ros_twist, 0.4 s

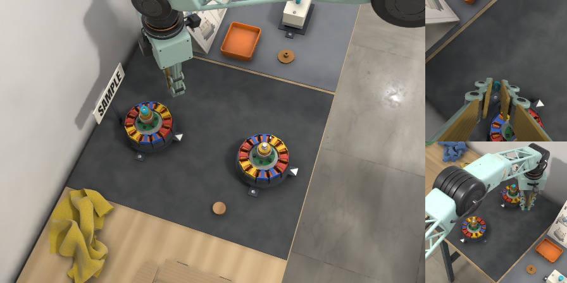R 1104 40 77, 1 0 -100, -69 73 -1, 17. Camera 731 649 1131, 19 -41 -89, -94 -33 -5

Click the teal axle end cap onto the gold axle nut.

twist: {linear: {x: -0.165, y: 0.069, z: 0.138}, angular: {x: 0.00, y: 0.00, z: 0.00}}
gripper: {position: 0.009}
